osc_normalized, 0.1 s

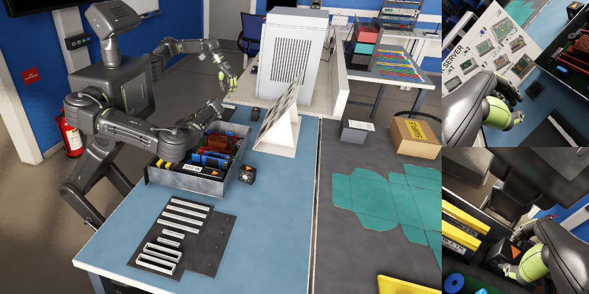R 252 48 76, -18 -9 -98, -98 1 18, 33, tips 16 21 124, 25 70 125, 6 70 125, -10 43 56, -22 42 51. L 349 398 192, 1 0 -100, -96 26 -1, 13, tips 15 -33 125, 24 -61 125, 7 -61 125, -10 -40 66, -22 -39 60. Base. Camera 704 -882 745, -23 80 -56, 95 30 3

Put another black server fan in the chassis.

[-0.007, -0.011, -0.016, 0.028, -0.012, -0.002, 0.61, 0.000, 0.000, 0.000, 0.000, 0.000, 0.000, 0.000, 0.000, 0.000, 0.000, 0.000, 0.000, 0.000, 0.000, 0.000, 0.000, 0.000, 0.000, 0.000, 0.000, 0.000, 0.73, 0.000, 0.000, 0.000, 0.000, 0.000, 0.000, 0.000, 0.000, 0.000, 0.000, 0.000, 0.000, 0.000, 0.000, 0.000, 0.000, 0.000, 0.000]
